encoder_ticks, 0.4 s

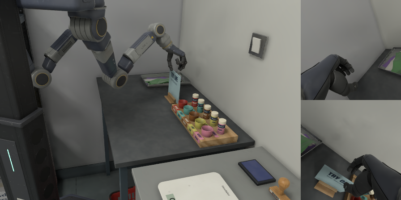R joints 8 38 22 90 -31 -88 19, 517 -465 1051, 1 -4 -100, 52 -85 4, 32, tips 15 24 124, 24 70 126, 6 70 125, -10 40 66, -22 39 60. L joints -37 30 5 98 -23 -68 31, 567 -43 1111, 41 -21 -89, -91 -3 -41, 28, tips 15 -25 125, 21 -68 126, 4 -68 125, -12 -69 121, -27 -71 109. Torso joints 695. Base. Camera -696 -636 1451, 87 22 -44, 26 -97 3
2140,2484,2300,3070,1693,1047,2262,32,15,24,124,24,70,126,6,70,125,-10,40,66,-22,39,60,1626,2390,2102,3165,1783,1269,2406,28,15,-25,125,21,-68,126,4,-68,125,-12,-69,121,-27,-71,109,695,0,0,2048

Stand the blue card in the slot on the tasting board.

2134,2484,2297,3058,1689,1055,2275,32,15,23,124,24,70,126,6,70,126,-10,40,66,-21,39,59,1626,2390,2102,3165,1783,1269,2406,28,15,-25,124,21,-69,126,4,-68,125,-12,-69,121,-27,-71,109,695,0,0,2048
